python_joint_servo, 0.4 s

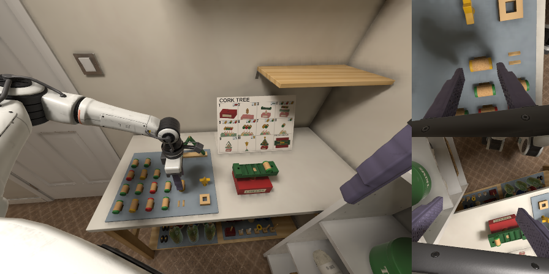R joints 136 51 -95 118 -50 102 -109, 310 -200 384, 0 0 -100, 0 100 0, 128. L joints 100 51 -120 114 -93 67 -3, 404 236 66, 0 0 -100, -91 -42 0, 57. Torso joints 372. Base. Head 20 41. Camera 149 29 569, 71 26 -65, 35 -94 0
right.servo_j([2.369, 0.887, -1.666, 2.065, -0.871, 1.786, -1.909])
right.gripper.move(0.128)
left.servo_j([1.747, 0.886, -2.099, 1.988, -1.627, 1.169, -0.058])
left.gripper.move(0.057)
torso.move(0.372)
base.move(0.000, 0.000, 0.000)
head.move(0.354, 0.714)

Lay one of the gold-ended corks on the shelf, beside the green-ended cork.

left.servo_j([1.663, 0.857, -2.122, 1.952, -1.707, 1.102, -0.024])
